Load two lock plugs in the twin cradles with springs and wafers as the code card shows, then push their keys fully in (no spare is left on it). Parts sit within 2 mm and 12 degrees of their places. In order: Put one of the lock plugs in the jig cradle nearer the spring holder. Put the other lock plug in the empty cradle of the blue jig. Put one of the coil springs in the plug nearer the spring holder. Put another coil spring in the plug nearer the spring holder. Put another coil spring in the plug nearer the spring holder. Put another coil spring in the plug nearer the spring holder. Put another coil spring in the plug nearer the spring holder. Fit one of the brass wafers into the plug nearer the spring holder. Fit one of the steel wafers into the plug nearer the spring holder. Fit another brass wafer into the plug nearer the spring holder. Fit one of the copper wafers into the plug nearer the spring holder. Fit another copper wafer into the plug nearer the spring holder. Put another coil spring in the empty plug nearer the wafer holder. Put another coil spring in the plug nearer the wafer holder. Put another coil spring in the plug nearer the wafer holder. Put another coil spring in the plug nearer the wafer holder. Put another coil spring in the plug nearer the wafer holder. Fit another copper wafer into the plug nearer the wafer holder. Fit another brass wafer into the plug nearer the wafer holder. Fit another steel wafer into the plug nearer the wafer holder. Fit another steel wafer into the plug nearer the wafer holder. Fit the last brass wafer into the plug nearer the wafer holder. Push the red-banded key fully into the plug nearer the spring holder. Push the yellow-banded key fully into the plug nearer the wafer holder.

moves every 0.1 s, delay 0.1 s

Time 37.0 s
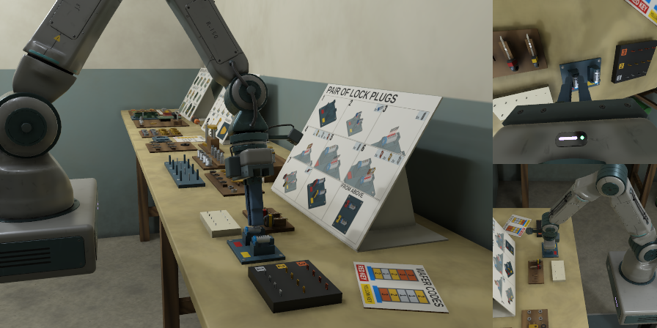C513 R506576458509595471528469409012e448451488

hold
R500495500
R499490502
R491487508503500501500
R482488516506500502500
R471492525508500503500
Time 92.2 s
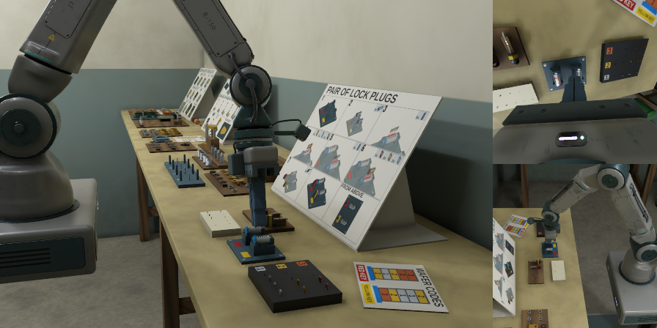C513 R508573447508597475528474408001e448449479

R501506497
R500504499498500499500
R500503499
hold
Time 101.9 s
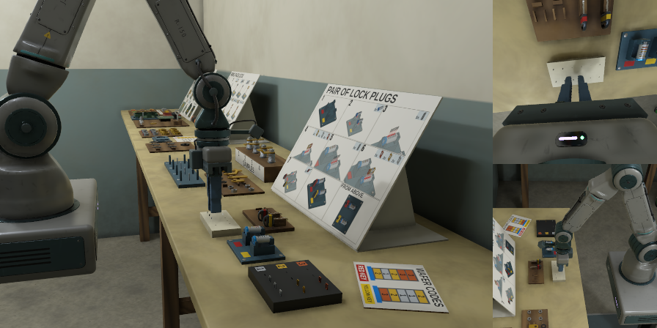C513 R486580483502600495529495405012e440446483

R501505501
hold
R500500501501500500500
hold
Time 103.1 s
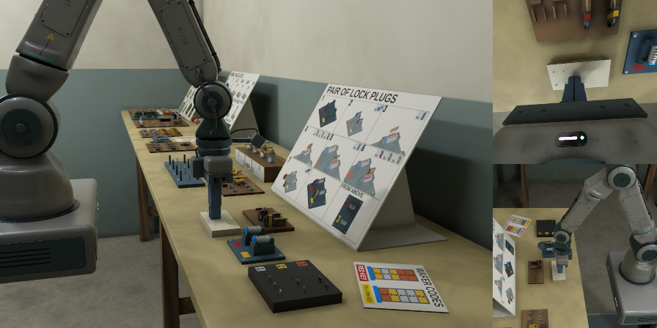C513 R486581484500600500529500404001e442447481

hold
R500495500
R500489499499500500500
R502479496497499499500
R506474491494499499500
R516479476493500498500
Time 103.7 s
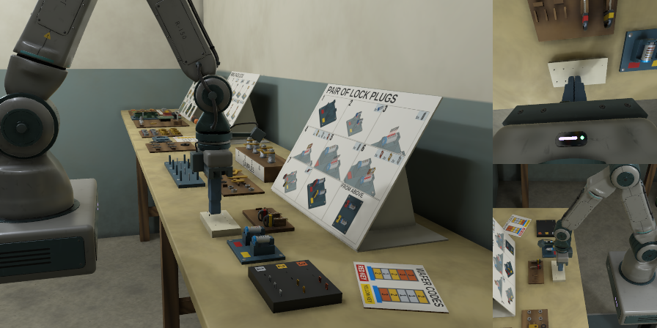C513 R487576483501600498530498405001e435444481

R526489462493500498500
R533497451493500498500e517507500
R534499450493500498500e522509500
R532500452492500498500
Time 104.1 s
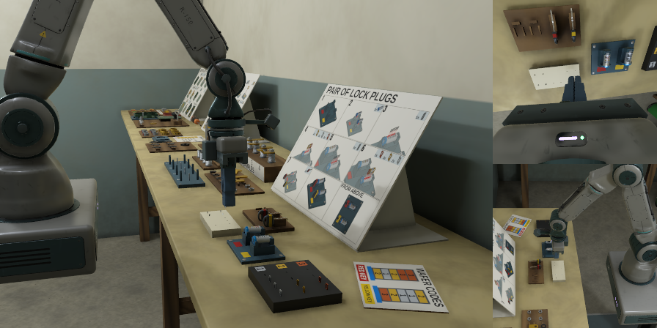C513 R497571467504599488530488405001e440446480

R531501455492500497500
R525504463492500497500
R518507473493500497500
R510509484493500498500
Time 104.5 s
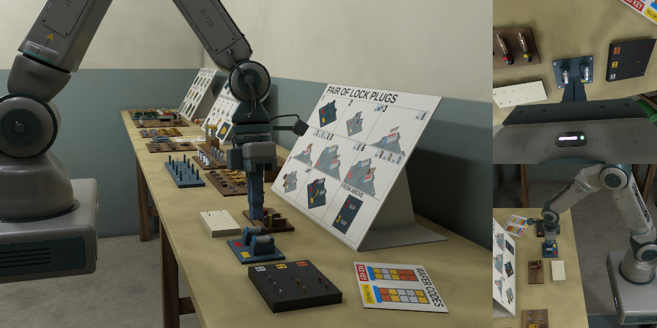C513 R507572452506598479529478407001e447449480

R505510492493500498500
R501507497495500498500
R500504499
R499502499
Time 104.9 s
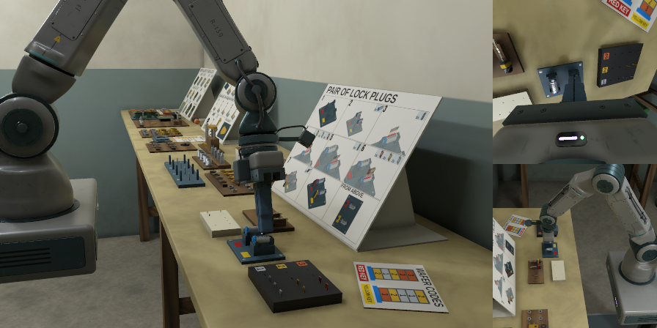C513 R510575447509595471529470409001e451452484

R500502500
R499501500
hold
hold
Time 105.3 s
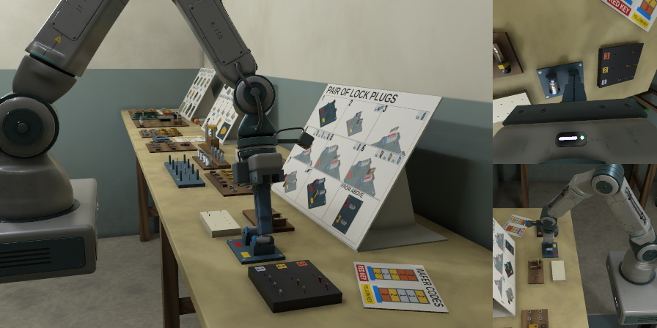C513 R510576447509595471528469409001e452452484

R501501500
hold
hold
hold
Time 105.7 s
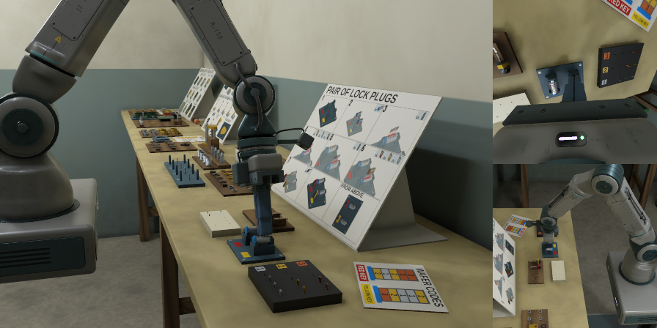C513 R510576447509595471528469409001e452453484

hold
hold
R500500500500500500511
hold
hold
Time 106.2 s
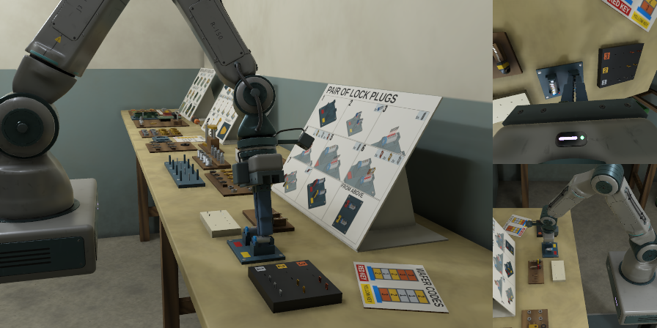C513 R510576447509595471528469409012e452452484

hold
hold
hold
R500495500
R499490502
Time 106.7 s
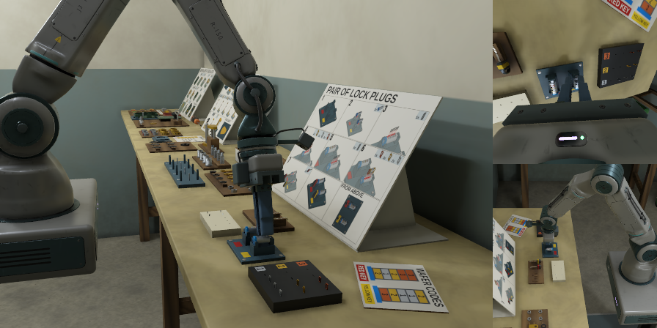C513 R510576447509595471528469409012e452453484

R495487510502500501500
R490488522505500502500
R485492536506500502500
R480496546506500502500
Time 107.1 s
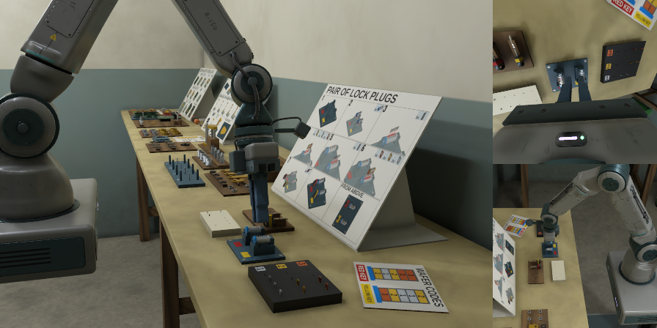C513 R508571452508596475529473408012e447450483

R477500553506500502500
R476500554506500502500
R477501552506500502500
R478502549507500502500
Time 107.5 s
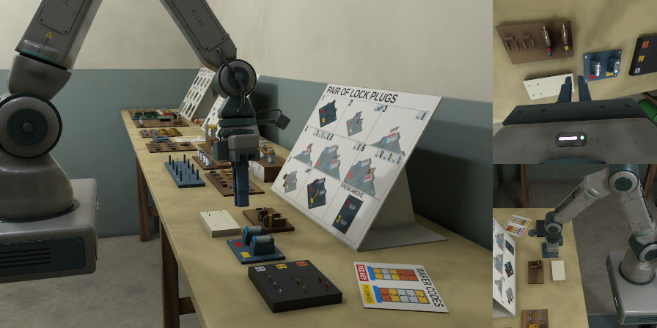C513 R497571476505598483529482406012e438446487

R482507541507500502500
R486514531506500503500
R492520518506500503500
R497522508507500502500
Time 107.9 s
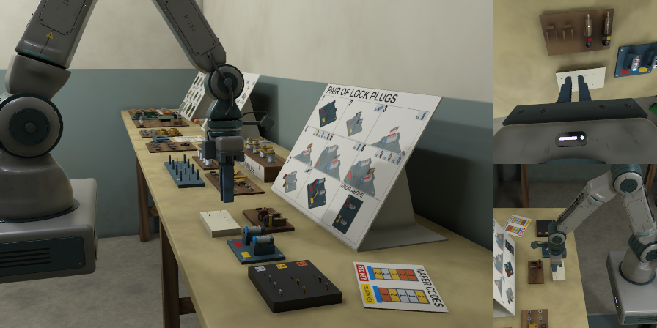C513 R492575489503600491530490405012e437446488

R500517501507500501500
R500511501506500501500
R500505501504500501500
hold
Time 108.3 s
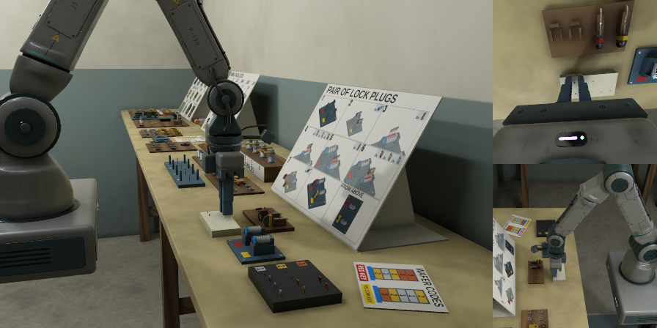C513 R491581490501600499530499405012e443448487

hold
hold
hold
R500500500500500500488
hold
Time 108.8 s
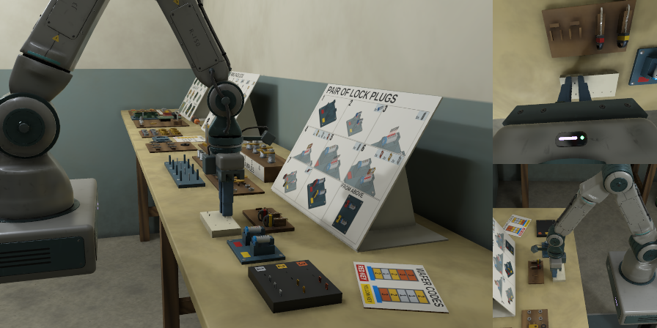C513 R492581490501600500530500405012e444448486

hold
hold
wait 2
R500496500
R500490499
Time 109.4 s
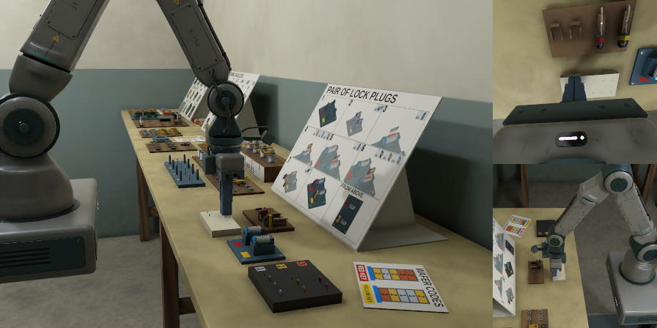C513 R491581490500600500530500405001e444448486

R500482498498500500500
R502477494495500499500
R509479481494500498500
R516485467494500498500
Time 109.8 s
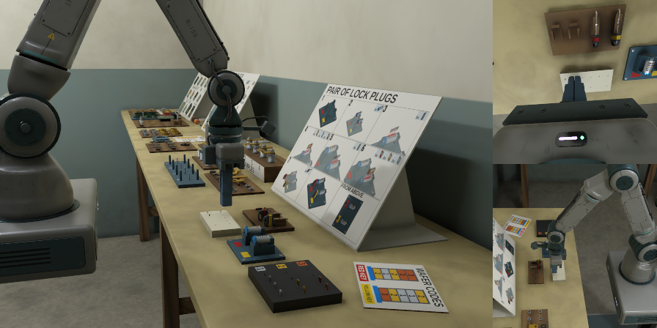C513 R492575489501600497530497405001e439446485

R521493455494500498500
R523498451494500498500
R524500449493500498500
R524500449493500498500
